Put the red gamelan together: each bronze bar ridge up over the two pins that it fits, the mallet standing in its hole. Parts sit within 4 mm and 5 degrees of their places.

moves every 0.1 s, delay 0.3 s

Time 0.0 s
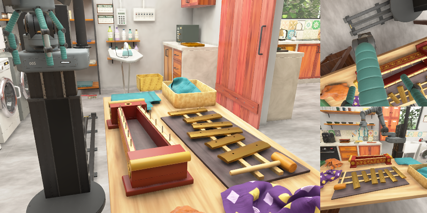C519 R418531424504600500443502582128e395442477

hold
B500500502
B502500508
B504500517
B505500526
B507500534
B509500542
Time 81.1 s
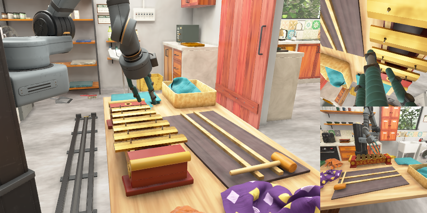C519 R487572480521584550463554425060e454454451

R546503477499510500500
R547503476500511500500
R546503476500511500500
R546503475499511499500
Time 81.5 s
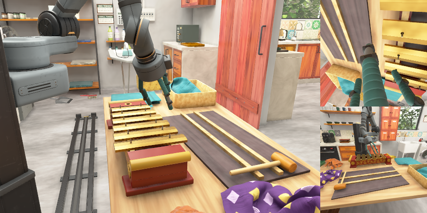C519 R503573472526585547454553429093e460456448

R546503476499511499500
R546503476499511499500
R547504476499511500500
R547505476499511500500
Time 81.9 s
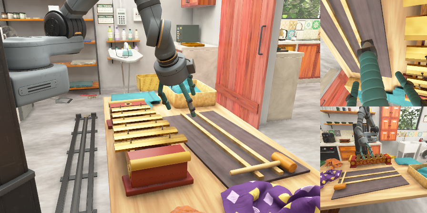C519 R525575460533585541442552438106e473462442

R546506476499511499500
R546506476499510499500
R546507476499510499500
R546509476499511499500
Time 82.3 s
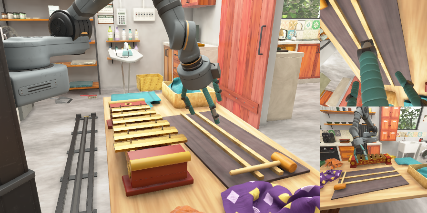C519 R542577450537586535433551446106e481466439

R545509477499511499500
R545509477499511499500
R546511476499510499500
R546512476499510499500
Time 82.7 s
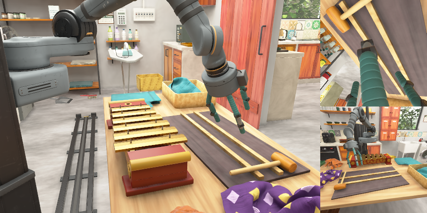C519 R564581438542587527425550457106e494475432

R545511477499511499500
R542510479499510499500
R538509481500508499500
R529507485500507499500
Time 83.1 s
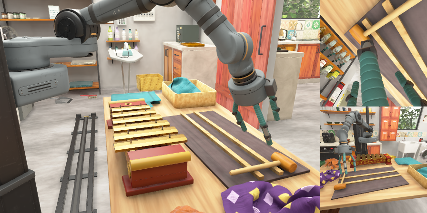C519 R581585429545587520419549467106e502483427

R519504490499505499500
R510501497
hold
hold
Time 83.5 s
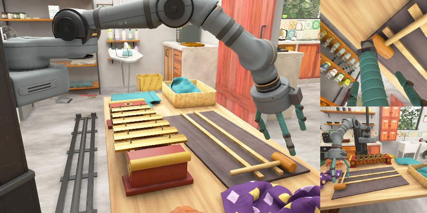C519 R595589421546587514416549476106e509496422

R500501500500500499500
hold
R500500500
hold
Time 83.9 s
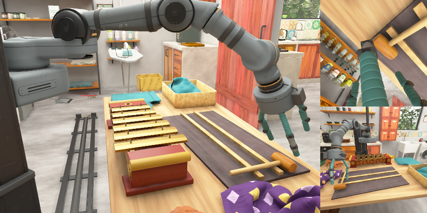C519 R597589421547587513416549477106e510499422

hold
R502508500500498500500
R505516500501497500500
R505525500501497500500
R504528500500497499500
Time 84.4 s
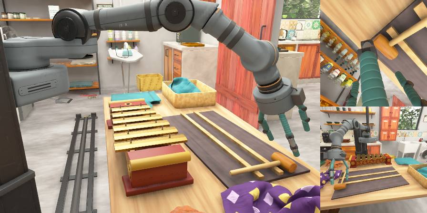C519 R597589421548587513416550477106e510499422

R502526501500498499500
R501520501500499500468
R501511500500500500500
R501505499
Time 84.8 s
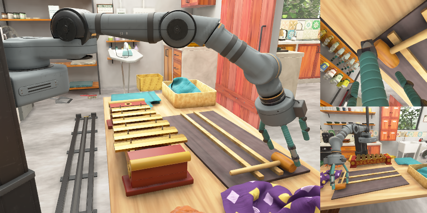C519 R599600421547587516418550473106e511513419

hold
R500500500
hold
hold
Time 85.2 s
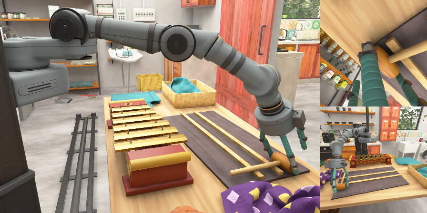C519 R599604421547587516418550473090e511517419

hold
R500498500
R499492500
R497483501501499499500
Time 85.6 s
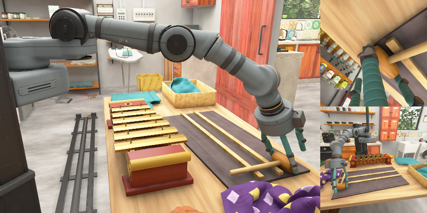C519 R599604421547587516418550473087e511517419

R491471506503496499500
R484462509504493498500
R479455511506491498500
R476453513507489498500
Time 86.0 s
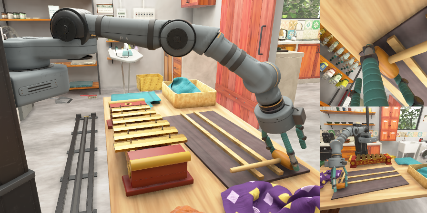C519 R599601421548586517418551473086e511512419

R474454515508487497500
R471457517509486497500
R468462518510485496500
R466469519510484496500
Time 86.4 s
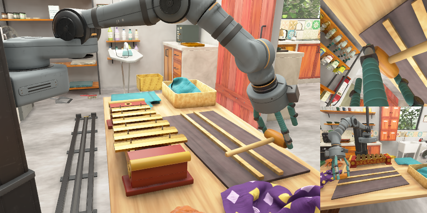C519 R591583425549582529424557467086e507491419

R466476519511484496500
R466481519511484496500
R466483518511484496500
R464483519511483496500
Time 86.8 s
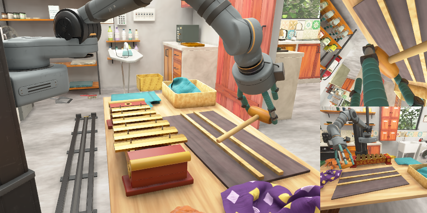C519 R576565434546572552438568460086e498476415

R464484519511483496500
R464484518511483496500
R465484518511484496500
R464484518511484495500
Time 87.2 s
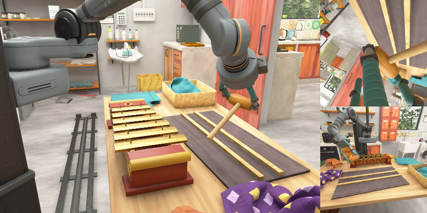C519 R563559441538562569451576458086e496474411

R464484518511483495500
R464484518511483496500
R464485518510483496500
R464484518510484496500
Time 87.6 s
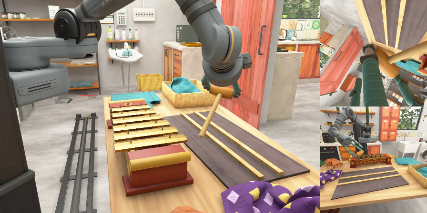C519 R548552449525548584467586461086e495474407

R463484517511484496500
R463484517511483496500
R464484517511483496500
R464484517510483496500
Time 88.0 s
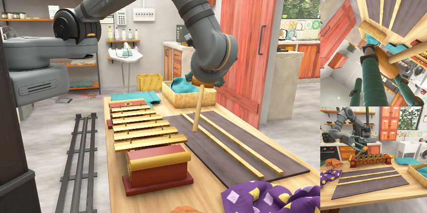C519 R533545457508534594482593468086e495474406

R465485516510484496500
R469487514509486496500
R476490510507489497500
R484493506505493499500
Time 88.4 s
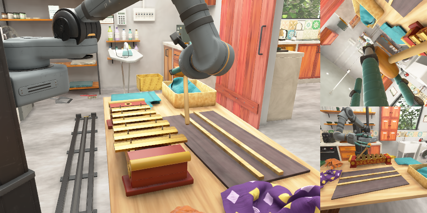C519 R516537465484518597497598481086e498475409

R492496503503496500500
hold
hold
hold
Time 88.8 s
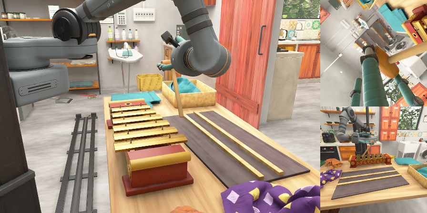C519 R508533469473511596503599490086e499475411

hold
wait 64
R495500505501500500500
R488499512502500500500
R479499521505500501500
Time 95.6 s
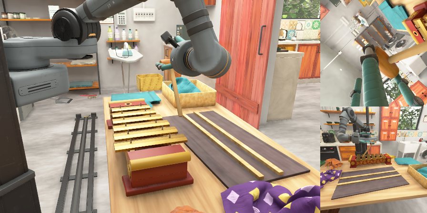C519 R507533469471510595502600491086e500476411

R472498528507499502500
R467498533508499503500
R465498536508499503500
R464498536508500503500
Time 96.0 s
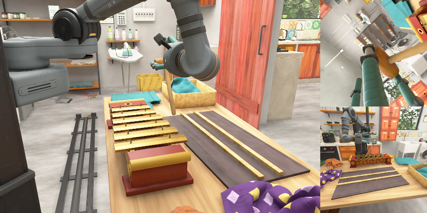C519 R499532478471502596501600498086e500476415

R463498536508499502500
R463498536508499502500e512519527
R463498537509499503500
R464499537509499503500
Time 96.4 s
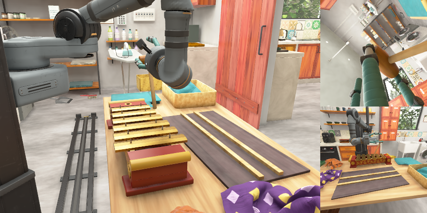C519 R486531492472491596498600509086e502479422

R465501538508499502500
R470505537507499502500
R476509533506500502500
R484509525505500502500
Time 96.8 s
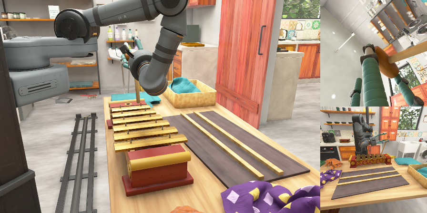C519 R468531510472475593494597524086e507493440

R490506517503500501500
R495503508
hold
hold
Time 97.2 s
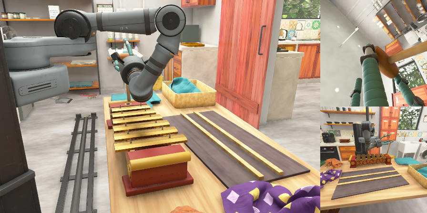C519 R461534522472467590491595531086e506505456

hold
hold
hold
hold
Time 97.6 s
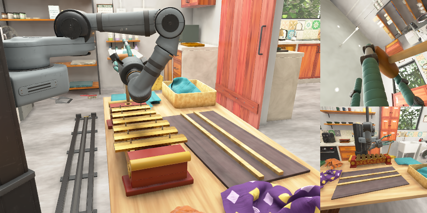C519 R461534522472468590491595531086e506505457

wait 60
R500501500
R500503499
R500505499501500501500
R500505499
R500505499
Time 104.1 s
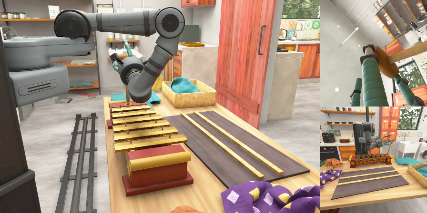C519 R461534522472468590491595531086e506505457

R501506499
R500500500
R501500502
hold
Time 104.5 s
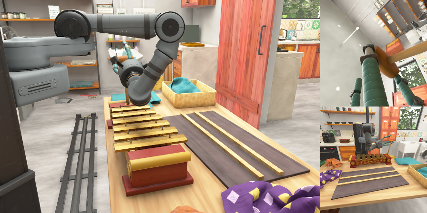C519 R460536522472466590491594532086e506508457

hold
hold
hold
R500500500
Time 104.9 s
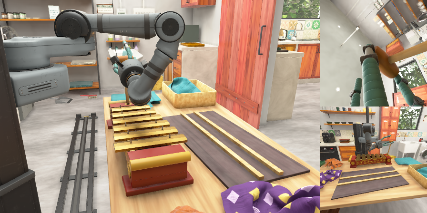C519 R461536522472467590490594532086e506508457

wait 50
R501501498
R501502496
R502504496
R500500500
hold
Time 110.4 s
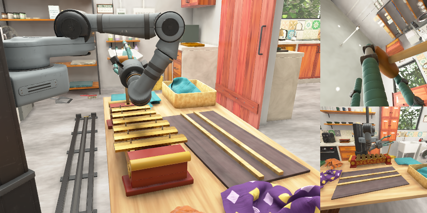C519 R461536521472466590490594533086e506509456

hold
hold
hold
hold
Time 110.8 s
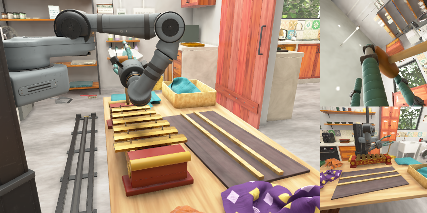C519 R461536521473467590491594532086e506508455

hold
hold
hold
hold
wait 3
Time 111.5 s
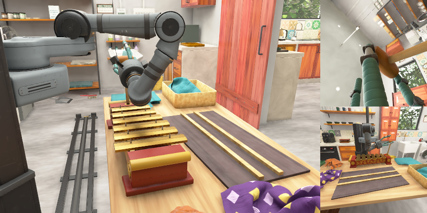C519 R461536521472467590491594532086e506508455

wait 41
R501500500
R501499499
R501499498
R501501498
R500503498
R500504499
R500504499
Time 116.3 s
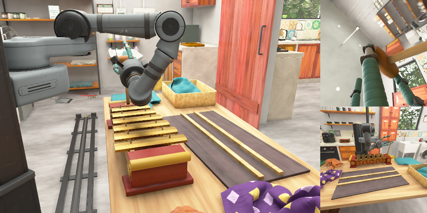C519 R461536520472467590491594532086e506508455

R500504499
R500504499
hold
R500501500
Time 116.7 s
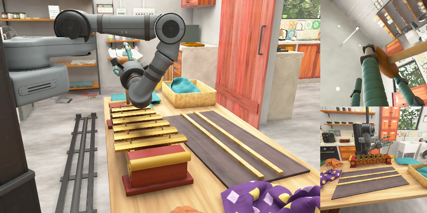C519 R461538520472467590491594532086e506509454

hold
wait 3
R502500494499500500500
R504501487498499500500
R507502482496499499500
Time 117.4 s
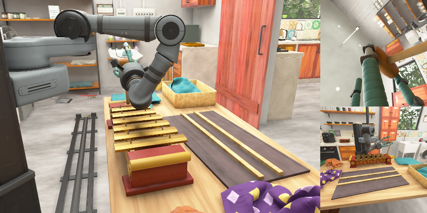C519 R461539520472467590491594532086e506510454

R507504480494499498500
R506505485492500497500
R503507491490500497500
R502508497489500496500
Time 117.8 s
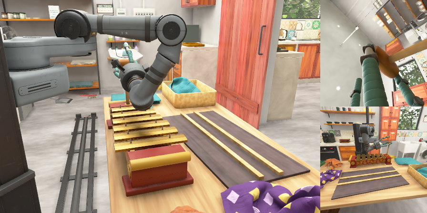C519 R463539515472468591490595530087e508509445

R501509499490499496500
R501509500490499497500
R500509500490500497500
R500508500491500497500
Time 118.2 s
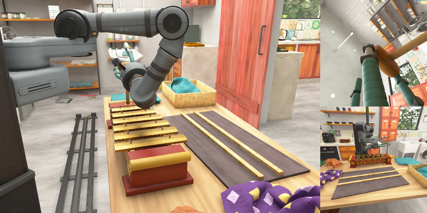C519 R464542512471478593493597521087e508504441

R501506500492500498500
R501504500
hold
hold
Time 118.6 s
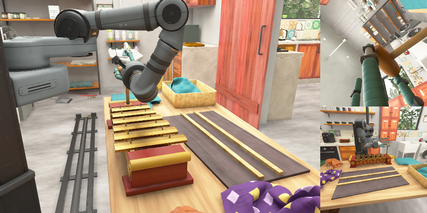C519 R463545512469490595497600509087e507497440

R500500499499500499500
hold
hold
hold
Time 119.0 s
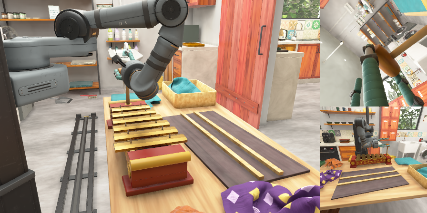C519 R463546512469493595497600506086e507496440

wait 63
R500500500
R500500501500501499500
R499501501
R499503500
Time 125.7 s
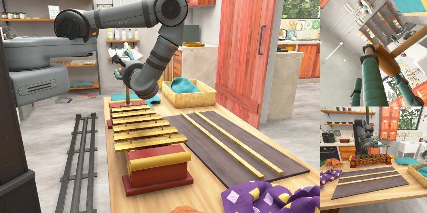C519 R463546512469494595498600506086e507496440

R500505500
R500505500
R500505500
R500505500
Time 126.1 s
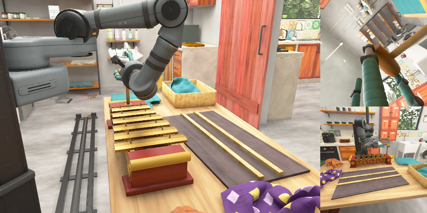C519 R463547512470494595499600506086e507497439

R500500500
hold
hold
hold
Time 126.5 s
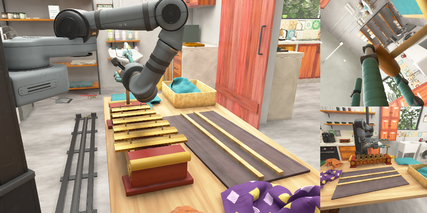C519 R463548512470493595499600507086e507499439

hold
hold
hold
hold
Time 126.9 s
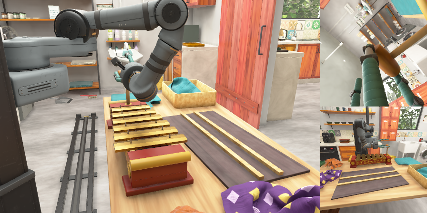C519 R463548512470494595499600506086e507499439

R500500500500500500510
R500500500500500500506
hold
hold
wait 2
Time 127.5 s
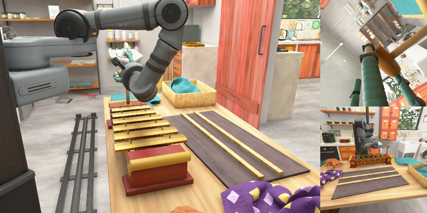C519 R463548512470494595499600506092e507499439

hold
hold
hold
hold
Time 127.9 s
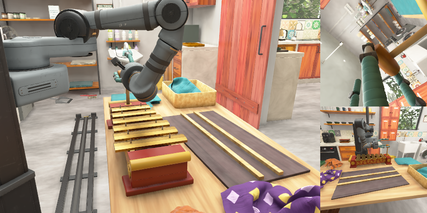C519 R463548512470494595499600506092e507499439

R500500500500501500512
hold
hold
hold
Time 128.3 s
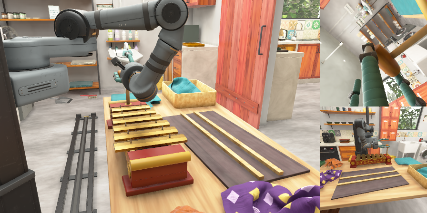C519 R463548512470494595499600506092e507499439

hold
hold
R501500498
R503499492
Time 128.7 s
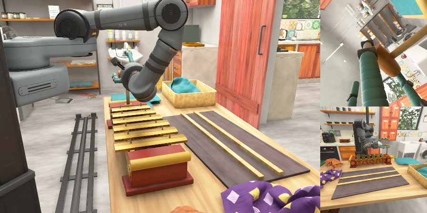C519 R463548512471494596499600506104e507499439

R505499484
R508498474
R510497468
R511497467
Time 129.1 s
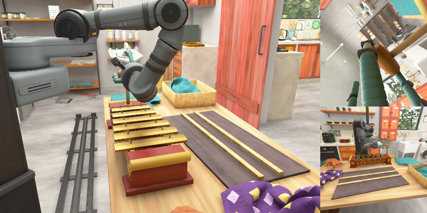C519 R464548509471494596499600506105e507498435

R509498471
R506498479
R504499488
hold
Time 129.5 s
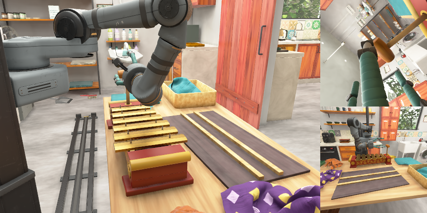C519 R468547497471494596499600506104e507496423

R500500500
hold
hold
hold
